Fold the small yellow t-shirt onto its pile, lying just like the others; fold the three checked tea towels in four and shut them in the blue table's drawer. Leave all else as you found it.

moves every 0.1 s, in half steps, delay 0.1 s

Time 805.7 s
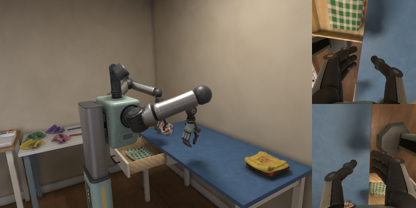C512 R556640581499600502414500448035t500473645i523525647m500526647r477525646e559546509 L509640658502600498585500552034t500527645i523475646m500475647r477474647e443545686

B551499500
B553499500
B555498500
B555498500
B554498500
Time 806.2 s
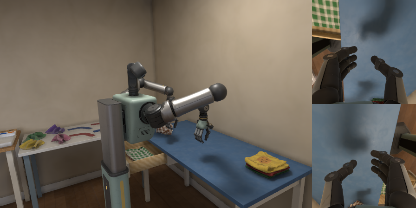C512 R581640596499600502414500448035t500473645i523525647m500526647r477525646e584546523 L534640672502600498585500552034t500527645i523475646m500475647r477474647e467545700

R497498497 B552499500
B549499500
B546499500
B542499500
B537499500
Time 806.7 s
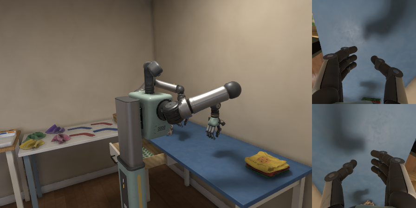C512 R604640608499600502415500448035t500473645i523525647m500526647r477525646e606546536 L557640685502600498585500552034t500527645i523475646m500475647r477474647e490545713

B531499500
B525499500
B518499500
B510500500
B504500500
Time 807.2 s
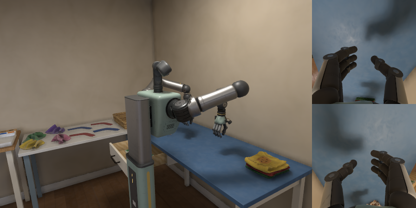C512 R615640614499600502414500448035t500473645i523525647m500526647r477525646e617546542 L568640691501600498585500552034t500527645i523475646m500475647r477474647e500545719

hold
hold
hold
hold
hold
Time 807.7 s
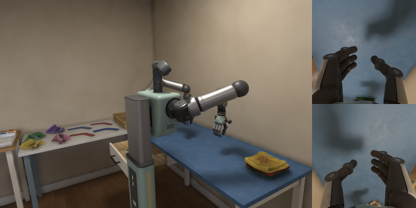C512 R615640614499600502414500448035t500473645i523525647m500526647r477525646e617546542 L568640691502600498585500552034t500527645i523475646m500475647r477474647e501545719

hold
hold
hold
hold
L491498504
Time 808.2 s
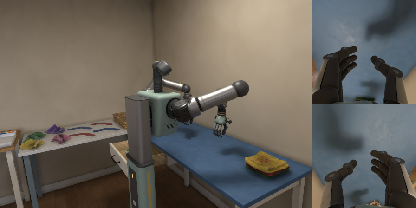C512 R615640614499600502414500448035t500473645i523525647m500526647r477525646e617546542 L567640691502600498585500552034t500527645i523475646m500475647r477474647e501545719

L483498512502502500500t500502500i500499500m500499500r500499500
L467498525502504500500
L455498535502506500500
L442498546504508501500i500498500m500498500r500499500
L436498553504508501500
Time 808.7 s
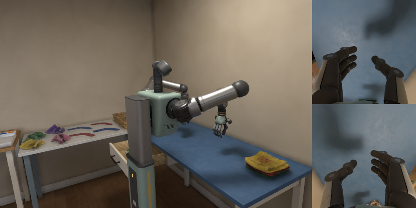C512 R615640614499600502414500448035t500473645i523525647m500526647r477525646e617546542 L558640699501600500587499548037t500528645i523474646m500474647r477473647e491546722

L437498557504508501500t500502500i500498500m500498500r500498500
L439498558503508503500t500501500m500499500r500499500e440508509
L443500559503508503500t500503500i500498500m500498500r500498500e445506506
L445498561505508503500t500501500i500499500m500499500r500499500
L444500563504506501500t500503500i500497500m500498500r500497500
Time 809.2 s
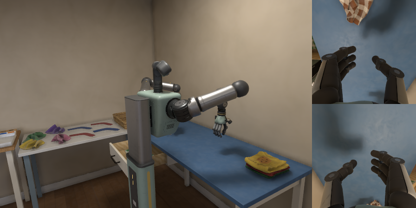C512 R615640614499600502414500448035t500473645i523525647m500526647r477525646e617546542 L542640716500600503591499542041t500530645i523471647m500471647r477471647e473550725

L446502563502506500500t500501500i500499500m500499500r500499500
L448506566502506500500t500503500i500497500m500497500r500497500
R499498498 L452506565504506501500t500501500i500499500m500499500r500499500
L455506559504506501500t500503500i500497500m500497500r500497500
L463504551t500501500i500499500m500499500r500499500e478510497
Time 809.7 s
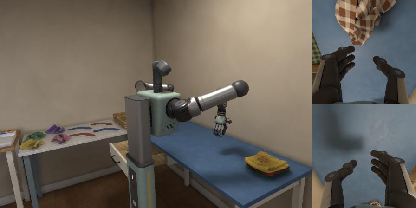C512 R614640614499600502414500448035t500473645i523525647m500526647r477525646e617546542 L529642734500600504593499536046t500532645i523469647m500469647r477469647e458557725

L473504535501502502500t500502500i500498500m500498500r500498500
L485500519502502500500
L492498508
hold
hold
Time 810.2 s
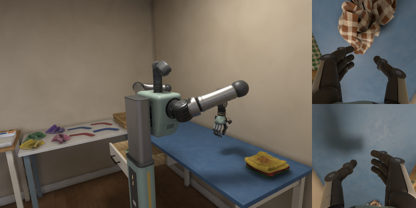C512 R615640614499600502414500448035t500473645i523525647m500526647r477525646e617546542 L525643740499600505594499535049t500534645i523467647m500467647r477467647e455558725

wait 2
L495502503
L488506509500502500500t500499500i500501500m500501500r500501500
L477512521498502500500
L467518533496502499500t500498500i500502500m500502500r500502500
L459524544496502499500t500497499i500501500m500501500r500501500
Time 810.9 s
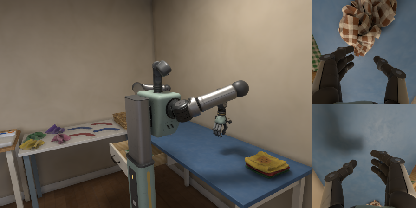C512 R615640614499600502414500448035t500473645i523525647m500526647r477525646e617546542 L522645744500600504594499534048t500533645i523468647m500468647r477468647e452561724

L456526547496502499500t500493499i500503500m500503500r500503500
L457526543496502499500t500498500m500503500r500503500
L465522537498502500500t500497500
L475514527500502500500t500493498i500504499m500505499r500505499
L484506515500502500500t500501500i500501500m500501500r500501500
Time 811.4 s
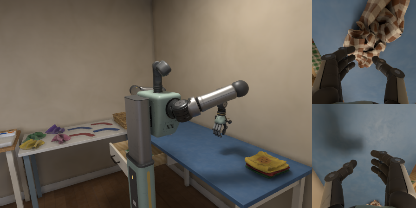C512 R614640614499600502414500448035t500473645i523525647m500526647r477525646e617546542 L511652755500600500595500532040t500529645i523471647m500471647r477471647e447566724

L493502504t500502500i500501500
Lt500503501
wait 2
L499496498
hold
L499498496499500504500
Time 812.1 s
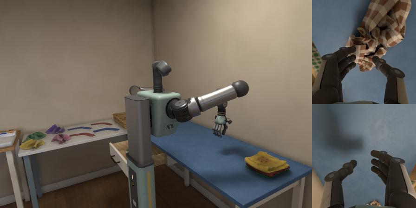C512 R615640614499600502414500448035t500473645i523525647m500526647r477525646e617546542 L510653757500600500595500531039t500529645i523472646m500472647r477472647e447566724

L501498496498500508500
L503500497494500515500
L503504497493500523500
L503510495491500529500
L503516495491500531500e615474510
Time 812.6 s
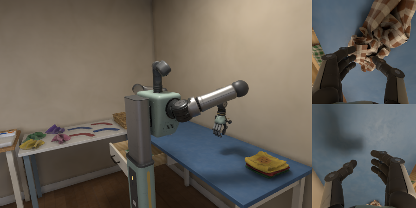C512 R614640614499600502414500448035t500473645i523525647m500526647r477525646e617546542 L510654757487599495594514531039t500529645i523472646m500472647r477472647e462561726

L503520497491500531500e618480503
L502522499492500527500e610492497
L499526496494500515500
L495526495
L491522494
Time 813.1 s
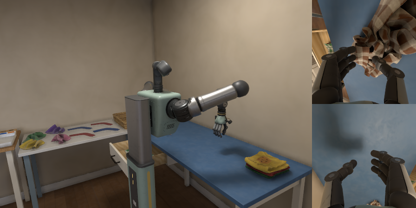C512 R615640614499600502414500448035t500473645i523525647m500526647r477525646e617546542 L511661756466593488588536529039t500529645i523472646m500472647r477472647e482560727

L495514495
L497506495502500500500
hold
hold
hold
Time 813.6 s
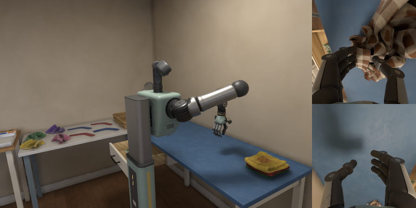C512 R615640614499600502414500448035t500473645i523525647m500526647r477525646e617546542 L510664756466593489588536530039t500529645i523472646m500472647r477472647e482561727

hold
hold
L499496498
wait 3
L497498497
L496500499
L495504503
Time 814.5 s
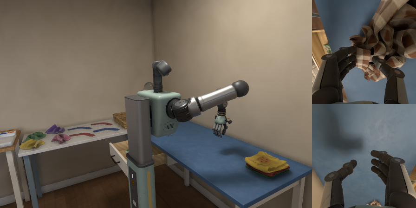C512 R615640614499600502414500448035t500473645i523525647m500526647r477525646e617546542 L510664756466593489589536530039t500529645i523472646m500472647r477472647e481561727

L495506505
L495506505
hold
hold
L499498498
